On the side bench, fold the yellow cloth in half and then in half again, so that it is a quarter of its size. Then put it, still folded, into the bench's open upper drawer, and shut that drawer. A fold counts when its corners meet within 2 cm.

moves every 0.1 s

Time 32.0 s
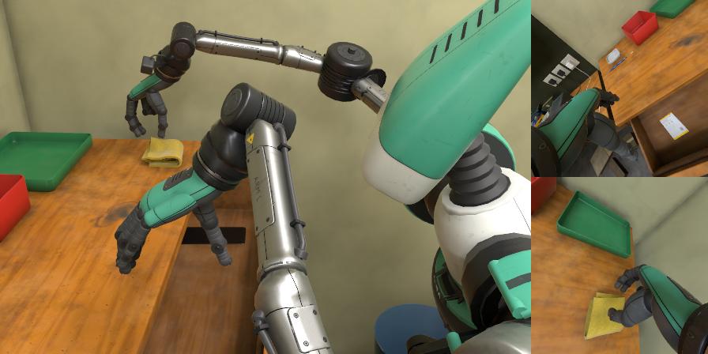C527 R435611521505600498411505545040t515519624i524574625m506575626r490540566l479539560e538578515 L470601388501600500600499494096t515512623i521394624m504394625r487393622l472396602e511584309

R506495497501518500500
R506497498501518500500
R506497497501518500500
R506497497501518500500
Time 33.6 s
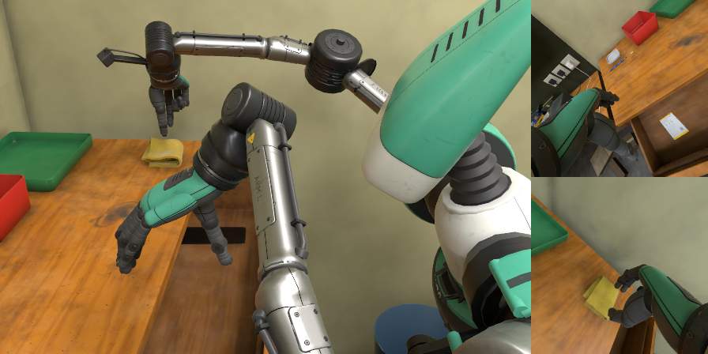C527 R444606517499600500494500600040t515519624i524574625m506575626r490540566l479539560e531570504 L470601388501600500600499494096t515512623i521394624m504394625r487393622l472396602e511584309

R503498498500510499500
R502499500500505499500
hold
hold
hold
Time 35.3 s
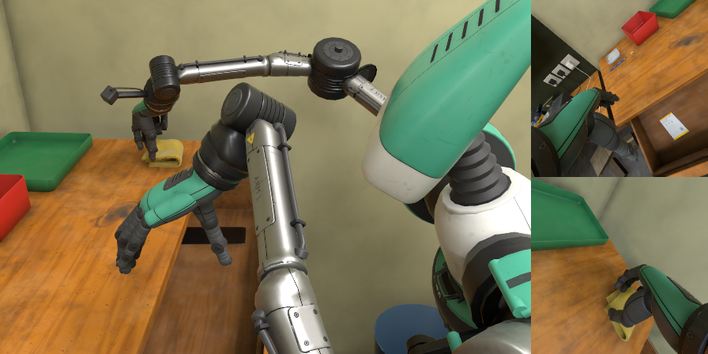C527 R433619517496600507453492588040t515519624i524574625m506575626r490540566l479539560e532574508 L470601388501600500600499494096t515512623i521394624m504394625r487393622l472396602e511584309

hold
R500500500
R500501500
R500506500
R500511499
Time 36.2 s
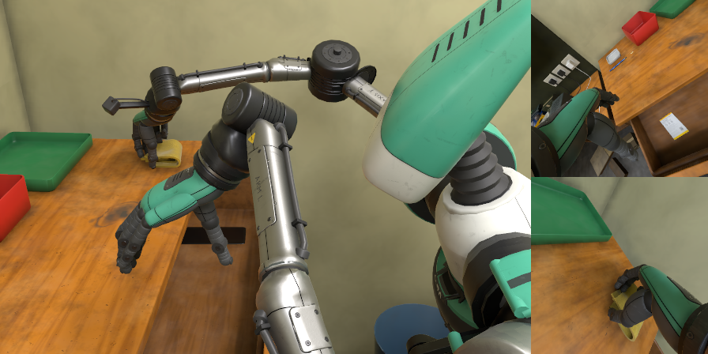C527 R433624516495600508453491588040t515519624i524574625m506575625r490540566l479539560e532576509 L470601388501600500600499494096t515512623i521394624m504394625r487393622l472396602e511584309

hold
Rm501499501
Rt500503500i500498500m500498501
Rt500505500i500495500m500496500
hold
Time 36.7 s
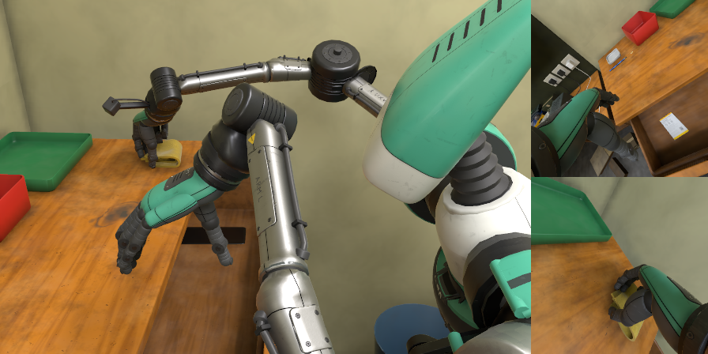C527 R433624516495600508453491588035t515522624i524571625m506574625r490540566l479539560e532576509 L470601388501600500600499494096t515512623i521394624m504394625r487393622l472396602e511584309

Rt500501500i499500500m500499500
Rt500505499i499499500m500497500r500500499l500500499
Rt501510498i500496499m500495500r500500497l500500497
Rt501511498i500495499m500494500l501500497
Ri500496499r500500497
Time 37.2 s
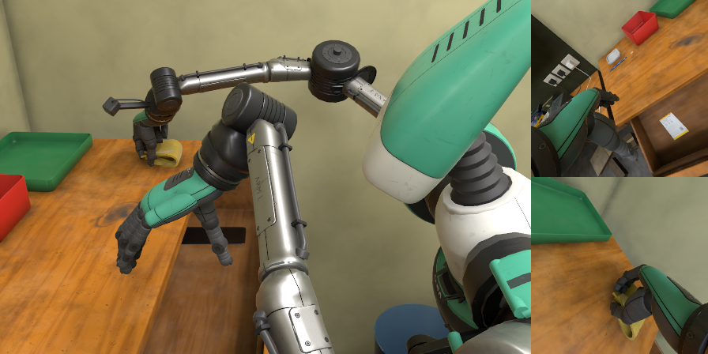C527 R433625517495600508453491588023t516531623i523567624m507571624r490540563l479539557e532576509 L470601388501600500600499494096t515512623i521394624m504394625r487393622l472396602e511584309

Rt500505499i500497500m499495500r500500497l501501497
Rm499495500
Rt500501500r500500497l500500498
Rt500499501r500500497l500500498
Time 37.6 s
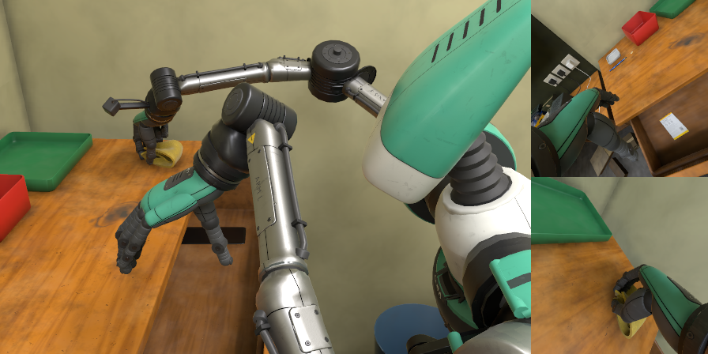C527 R433625517495600508453491588016t516535622i523564624m506567623r490540560l479540554e532576509 L470601388501600500600499494096t515512623i521394624m504394625r487393622l472396602e511584309

Rt499497501m500499501r500501498
Rt499497501l500501499
Rt499497501i500501501r499501501l500501501
Rt500497501r499500502l500500502
Rr500500503l500499503
Rt500499500l500500502
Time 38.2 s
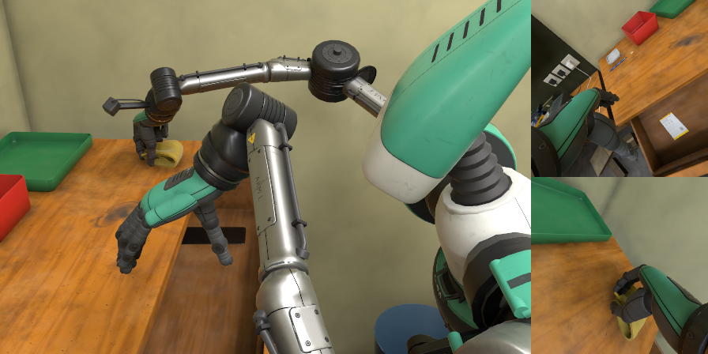C527 R433625517495600508453491588021t515530624i523565625m506567624r490541561l478540555e532576509 L470601388501600500600499494096t515512623i521394624m504394625r487393622l472396602e511584309

R501502500t500498500i500501500m500501502r500500502l500500502
R501499500t500493500i500505500m500504502r500500502
R500495500t500490500i500508500m500506501r500500502l501499503
R500492500i500508500m500507501r500500502
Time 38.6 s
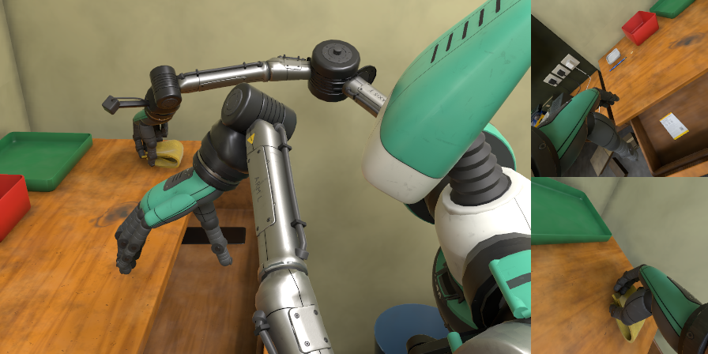C527 R433624516496600508453491588031t515524624i523570625m506570625r490541563l478540557e532576509 L470601388501600500600499494096t515512623i521394624m504394625r487393622l472396602e511584309

R501487500t500495500m501506501r500500502l500500502
R502481500r500500502l500500501
R504480501499505499500m500501500
R508484502498511499500m500499500r500499501
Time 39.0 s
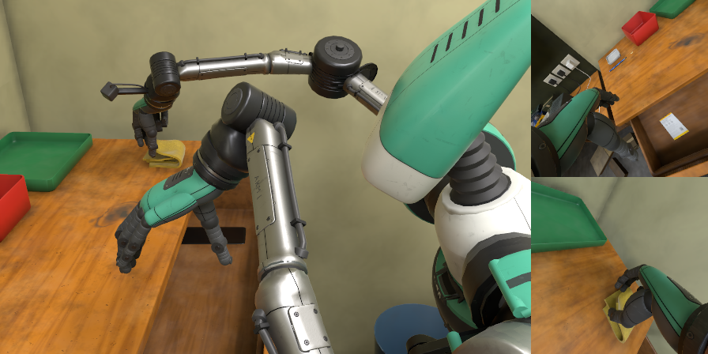C527 R434617517496600507455492589041t515519624i523575625m507576626r490541566l479539560e532573507 L470601388501600500600499494096t515512623i521394624m504394625r487393622l472396602e511584309

R510488502498514499500
R512490503498516499500
R513491503498516499500
R513492503497516499500
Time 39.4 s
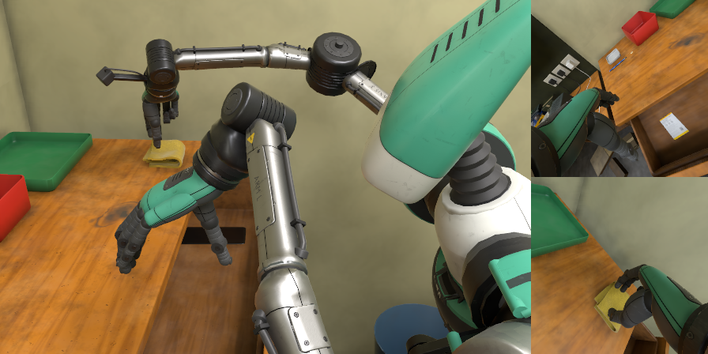C527 R439612518498600504476496597041t515519624i523575625m507574626r490540566l479539560e531571505 L470601388501600500600499494096t515512623i521394624m504394625r487393622l472396602e511584309

R512492503497516498500
R512492503498515498500
R508494502499511499500
R504497501
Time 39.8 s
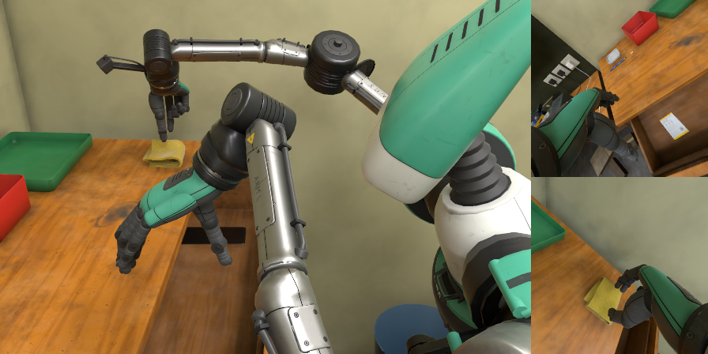C527 R443609519499600501496499600041t515519624i523575625m507574626r490540566l479539560e530570503 L470601388501600500600499494096t515512623i521394624m504394625r487393622l472396602e511584309

hold
hold
hold
R501511505500504500500
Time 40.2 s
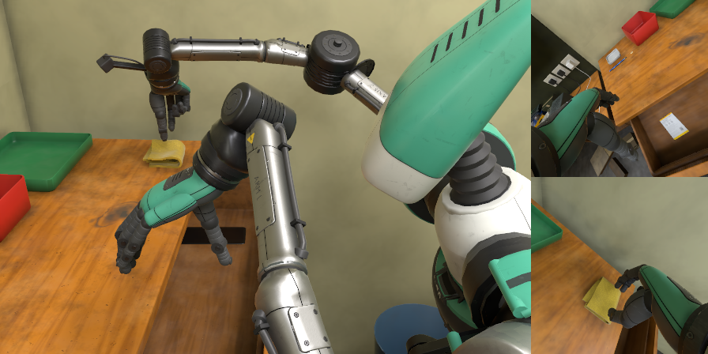C527 R444609519500600501498499600041t515519624i523575625m507574626r490540566l479539560e530570503 L470601388501600500600499494096t515512623i521394624m504394625r487393622l472396602e511584309

R501522509500508500500
R501524509500508500500
R500518506500506500500
R501514503
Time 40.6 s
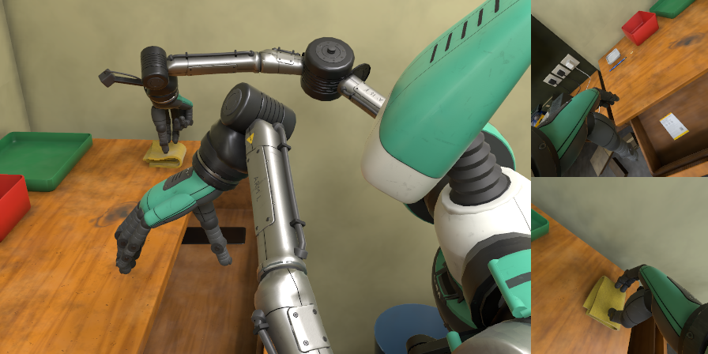C527 R444619522500600500508500600040t515519624i523575625m507574626r490540566l479539560e528573504 L470601388501600500600499494096t515512623i521394624m504394625r487393622l472396602e511584309

R501513501
R501513501
R500511500e499508504
R500507500e498507503
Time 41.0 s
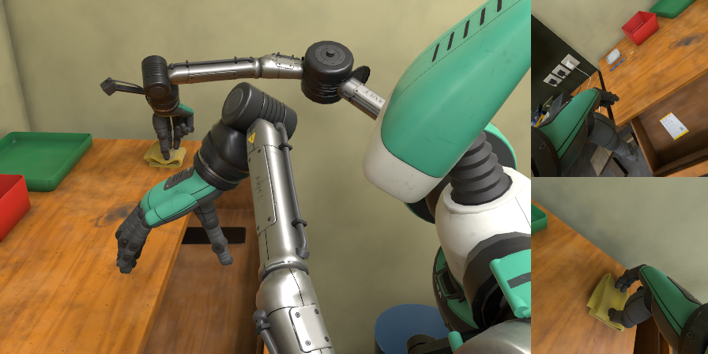C527 R444622522499600501508499600040t515519624i523575625m507574625r490540566l479539560e528575505 L470601388501600500600499494096t515512623i521394624m504394625r487393622l472396602e511584309

R500506500e500504502
Rt500500501i500499500e500502501
Rm499501500
Rt500502500i500497500m499498500
Rt500505500i500495500m500496501
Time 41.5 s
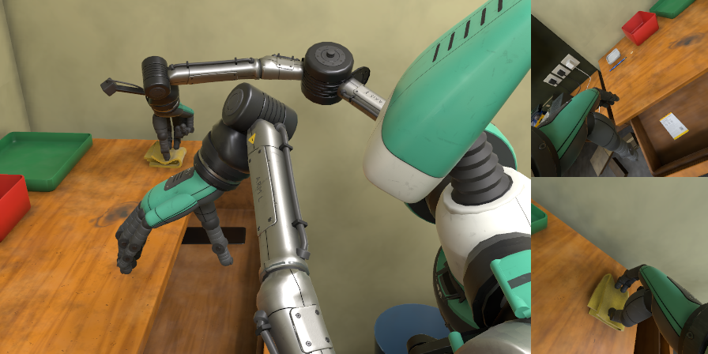C527 R444623522499600501508499600038t515520625i523573625m506573625r490540566l479539560e528576505 L470601388501600500600499494096t515512623i521394624m504394625r487393622l472396602e511584309

Rt500505500
Rt500505500i500495500m500496501
Rt500506500i500495500m500495500
Ri500495500m500495500
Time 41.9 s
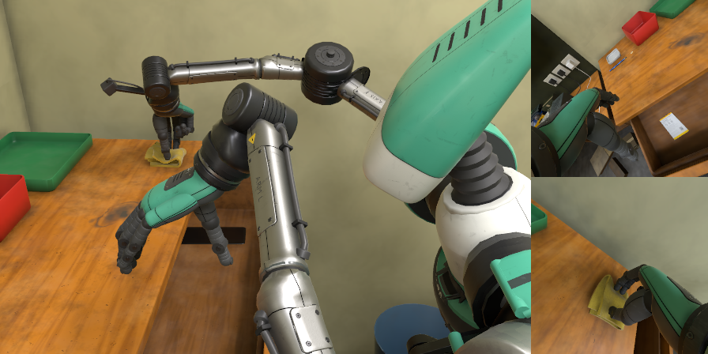C527 R444622522499600501508499600030t515523625i523569626m506568625r490540566l479539560e528576505 L470601388501600500600499494096t515512623i521394624m504394625r487393622l472396602e511584309

Rt500506500i500494500m500495500
Rt500507499i500494500m500495500
Rt500508499i500494500m500495500
Ri500493499m500495500
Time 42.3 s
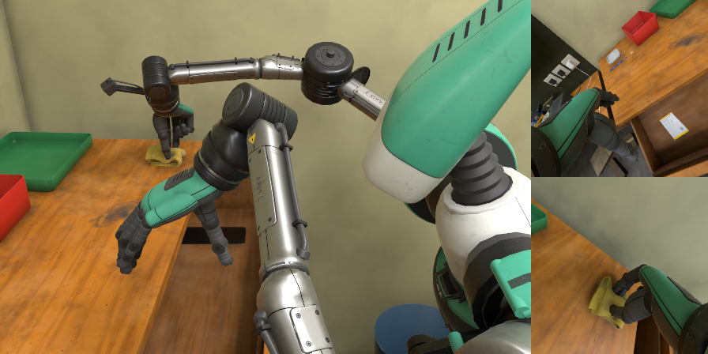C527 R444622522499600501508499600021t515527625i524563626m507563625r490540566l479539560e528576505 L470601388501600500600499494096t515512623i521394624m504394625r487393622l472396602e511584309

Rt500502499i500493499m500495500
Ri500493499m500495500
Ri500494500m500495500
Rt500502500i500500499m500495500
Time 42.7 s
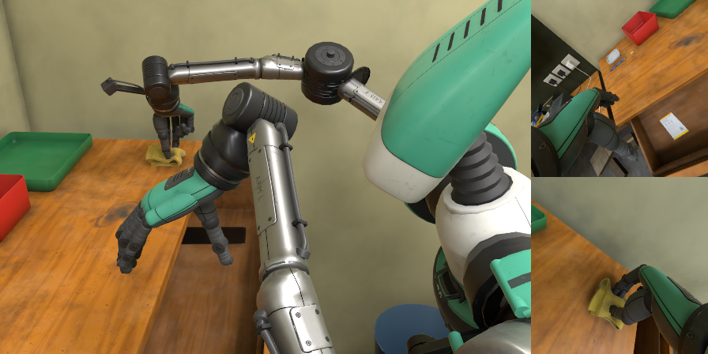C527 R444622523499600501508499600019t515525624i524559626m507559626r490540566l479539560e528576505 L470601388501600500600499494096t515512623i521394624m504394625r487393622l472396602e511584309

Rt500502500i500501499m499497500
Rt501507499i499495499m499498499r500500499
Rt501511498i499492499m499496498r500500497l500500498
Rt501514497i499491498m500494497l501500497
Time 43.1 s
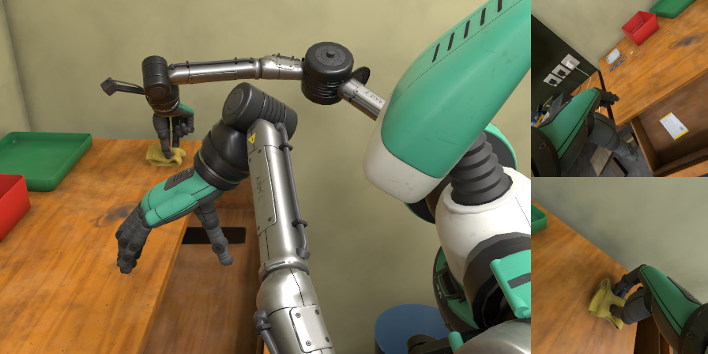C527 R444622523499600501508499600015t515527625i524557626m506558625r490540564l479539558e528576505 L470601388501600500600499494096t515512623i521394624m504394625r487393622l472396602e511584309

R500503499t501514497r500500497
R500493499i499493498r500500497l501501497
R499481499m499495499r500500497
R499472499t501512497i498493498m499495499r500500497l500500498
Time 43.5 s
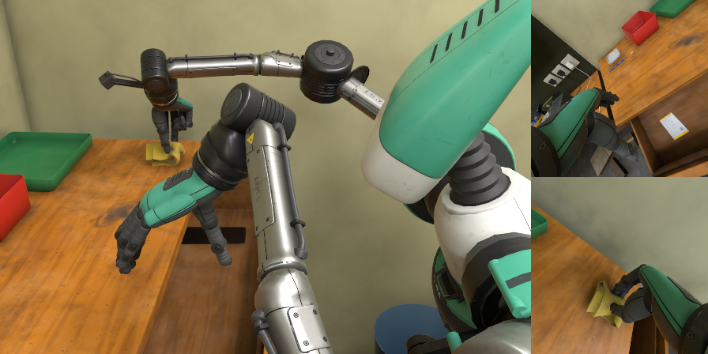C527 R444618522500600500508500600011t515530624i524555626m506557625r490540561l479540555e528575504 L470601388501600500600499494096t515512623i521394624m504394625r487393622l472396602e511584309

R500469500i498493498m499494498r500500497l500500498
R501480500t501513497l500500498
Ri499493498m500494498r500501498l500501498
R500500500i499492498l500501498
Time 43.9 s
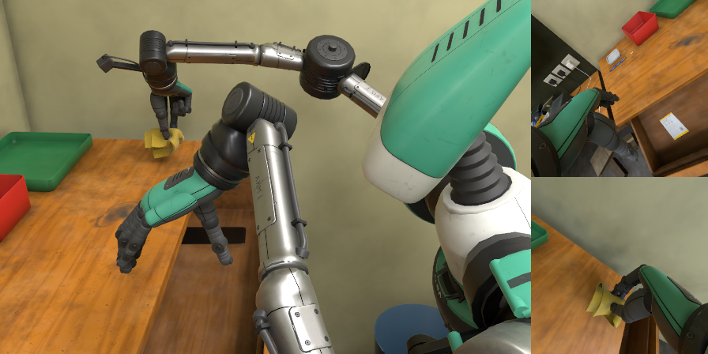C527 R444611522500600500508500600010t515530625i524555626m506556625r490540558l479540552e527572502 L470601388501600500600499494096t515512623i521394624m504394625r487393622l472396602e511584309

Ri499492497r500501499
Rt501514496i498492497m499493497r499501499l500501499
Ri498492497
Rr500501499
R501500498500499500500r500502499
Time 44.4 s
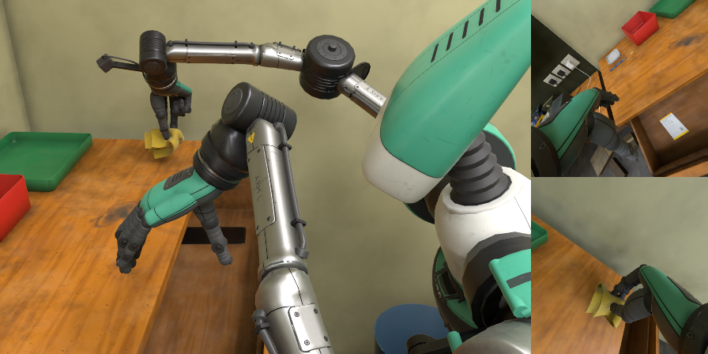C527 R444611522500600500508500600010t514530625i524553626m506555625r490542556l478542551e528572502 L470601388501600500600499494096t515512623i521394624m504394625r487393622l472396602e511584309

R510500485500494500500
R521500469500489500500
R528500460500486500500
R529500459500485500500
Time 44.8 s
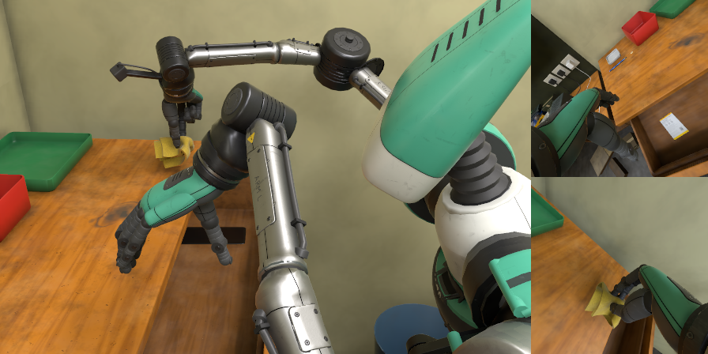C527 R452611509499600501492499600009t515530625i524553626m506555625r490543556l478542551e535570508 L470601388501600500600499494096t515512623i521394624m504394625r487393622l472396602e511584309

R528500459499485500500
R527501459499485499500
R527501459500485499500
R528500459500484500500
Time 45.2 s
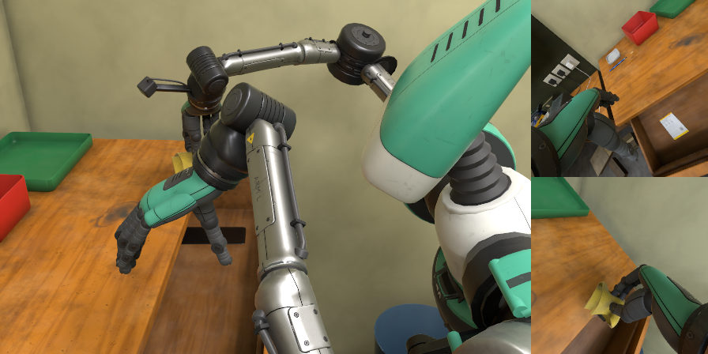C527 R462612494499600501473499596009t516530625i524553626m506554625r490543556l478542551e543569513 L470601388501600500600499494096t515512623i521394624m504394625r487393622l472396602e511584309

R528500459499484500500
R528501459499485499500e507500504
R527502459500485499500e504500502
R526505461500485499500t499514496
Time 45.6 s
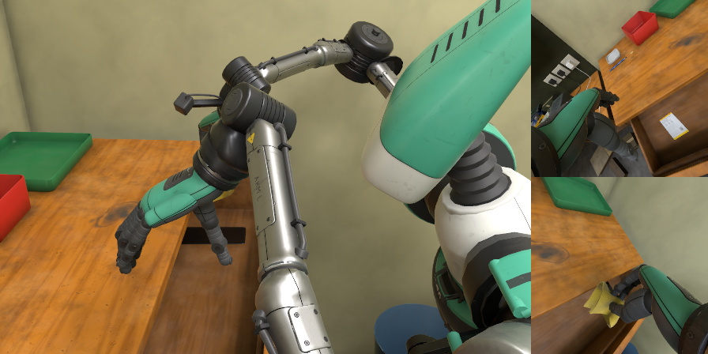C527 R475613475499600501450499587009t517530625i524553626m506554625r490543556l478542551e547568515 L470601388501600500600499494096t515512623i521394624m504394625r487393622l472396602e511584309

R521512468499484499500
R516520476499483499500
R510532487499483499500
R504541495499482500500
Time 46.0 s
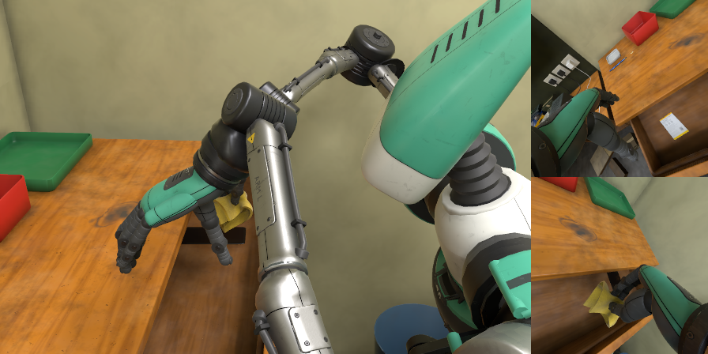C527 R480624466500600501431499572008t518530625i524553626m506553625r490543556l478542551e548570517 L470601388501600500600499494096t515512623i521394624m504394625r487393622l472396602e511584309

R501546498499482500500
R500547499499482500500
R499546499499484500500e504525512
R498545500500486501500
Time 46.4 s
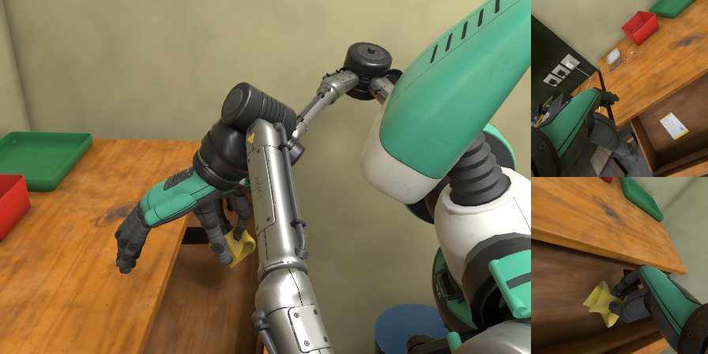C527 R480644466500600500415500553008t518530625i524553626m506553625r490543556l478542551e550580522 L470601388501600500600499494096t515512623i521394624m504394625r487393622l472396602e511584309

R495541500500491501500
R493536500
R494529500
R497524501
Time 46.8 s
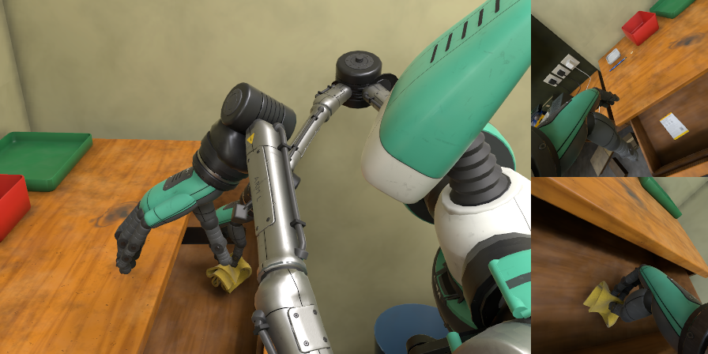C527 R477658466500600501412500548008t518530625i524553626m506553624r490543556l478542551e547584522 L470601388501600500600499494096t515512623i521394624m504394625r487393622l472396602e511584309

R499520501
R500517500
R500510500
R500504500
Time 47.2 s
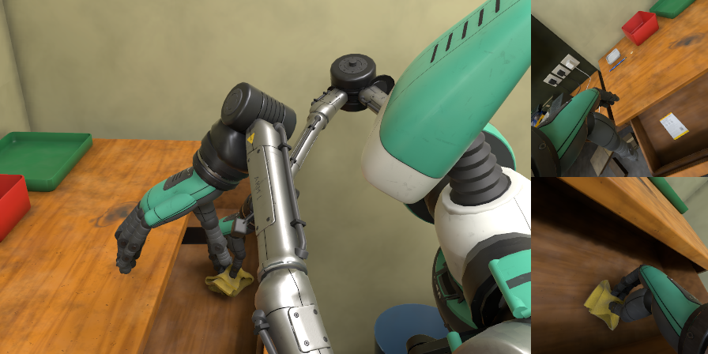C527 R477664466500600501412499548008t518530625i524553626m506553624r490543556l478542551e545586521 L470601388501600500600499494096t515512623i521394624m504394625r487393622l472396602e511584309

R501501500
hold
Rm500496498
Rt498508498i499499499m501501500r500499502l500499501
Rt497498499i500511500m501512501r500497504l501498503
Rt497490500i500517501m500519501r500498508l501498507
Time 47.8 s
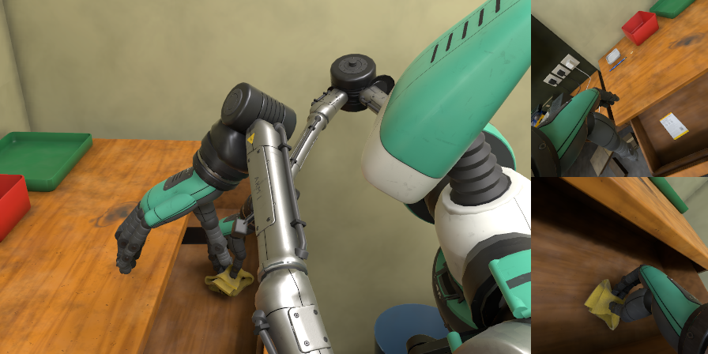C527 R477664466500600501412499548011t518531624i524557626m506557625r490541558l478540552e545586521 L470601388501600500600499494096t515512623i521394624m504394625r487393622l472396602e511584309

Rt497488500i500517499m500518500r500499505l500499504
Rt498489500i499514499m500514500l500500502
Rt499493500i500506499m500505500r500500502l500500502
Rt500495500m500501500l501499502
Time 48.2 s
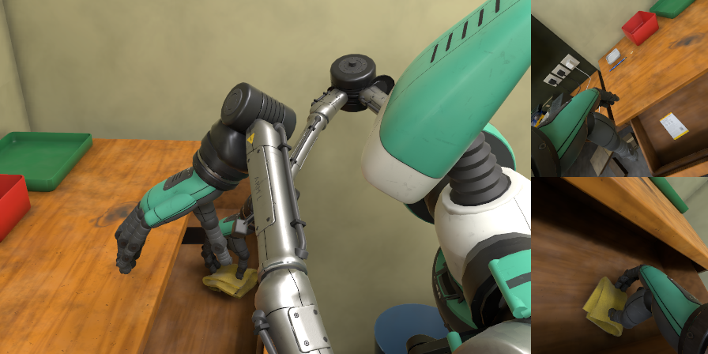C527 R477664466500600501412500548043t515518624i523575625m506576625r490540563l478539557e545586521 L470601388501600500600499494096t515512623i521394624m504394625r487393622l472396602e511584309

R500499500i500499500m500498500r500500502l500500502
R500491500t500499500r500500502l500500501
R501481500t500504500r500500501
R503473500t501510499i500498500m500498499r500500499l501500499
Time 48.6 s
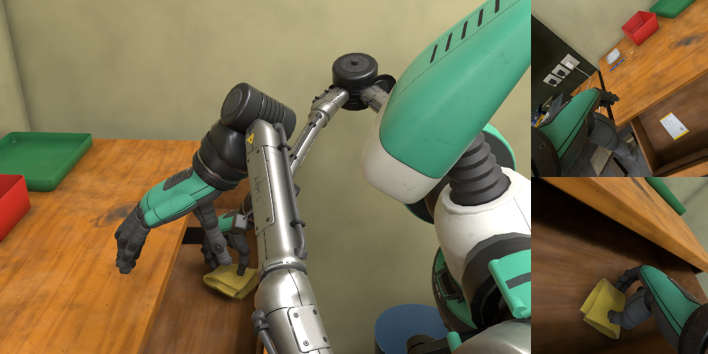C527 R477661466500600500412499548043t515516624i524574625m506575625r490540566l478539559e546585522 L470601388501600500600499494096t515512623i521394624m504394625r487393622l472396602e511584309

R506469500t501514498i500496499m500496498r500500497l501500497
R507466501t500499500i500501500m500501500r500500501l500500501e515496506
R509463503i500502501m500502501r500500502e516499506
R507460505i500502501l500500502
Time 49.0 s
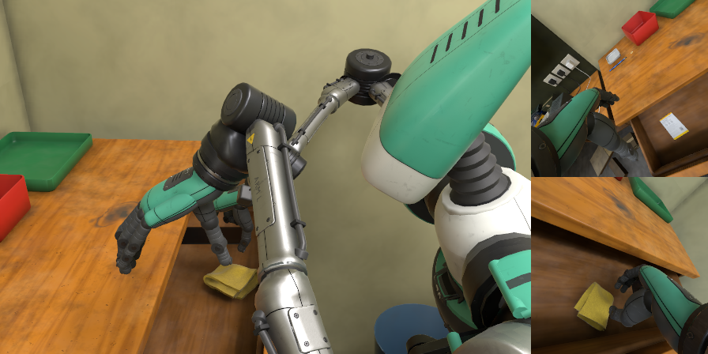C527 R480646467499600500412499548037t515522624i524574625m506574625r490540566l479539559e552583524 L470601388501600500600499494096t515512623i521394624m504394625r487393622l472396602e511584309

R505457508
R504457510
R503460510
R502474506
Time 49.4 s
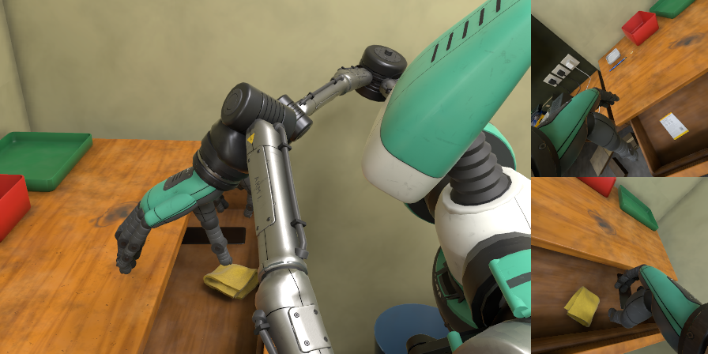C527 R482629471500600500412500548040t515519624i524574626m506574625r490540566l479539560e559582526 L470601388501600500600499494096t515512623i521394624m504394625r487393622l472396602e511584309

R501490502
hold
R500500500
R501500500500499500500
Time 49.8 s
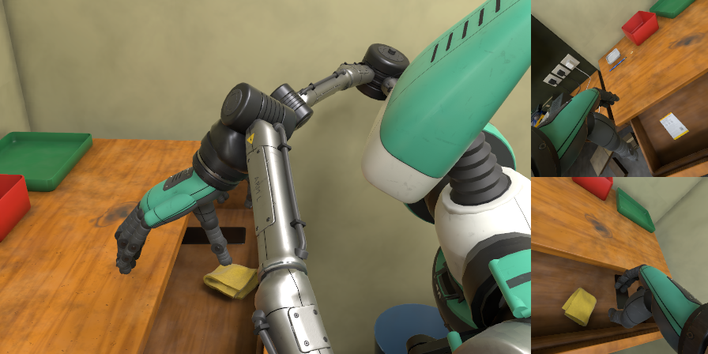C527 R482626471500600500412500548040t515519624i524574626m506574625r490540566l479539560e559581526 L470601388501600500600499494096t515512623i521394624m504394625r487393622l472396602e511584309

R505499503500493501500
R510499507500486503500
R513499509500482504500
R513499510500481504500
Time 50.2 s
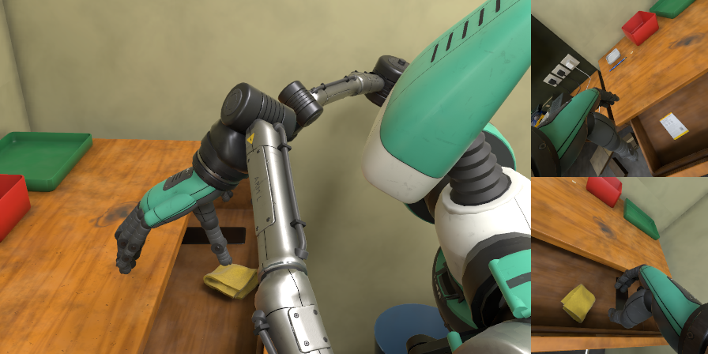C527 R486626473497600500405497533040t515519624i524574626m506574625r490540566l479539560e568590530 L470601388501600500600499494096t515512623i521394624m504394625r487393622l472396602e511584309

R513499510499481503500
R513498509499481503500
R514499509500482503500
R513499510500482503500
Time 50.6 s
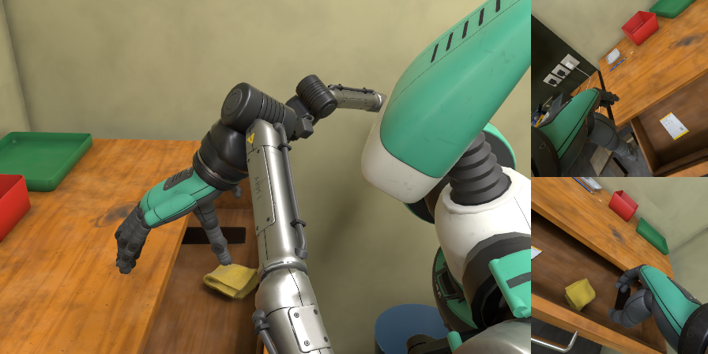C527 R491626477493600498400493506040t515519624i524574626m506574625r490540566l479539560e580607531 L470601388501600500600499494096t515512623i521394624m504394625r487393622l472396602e511584309

R513499509499481503500
R513499510499481503500
R513499510500481503500e520525492
R513499510500481503500
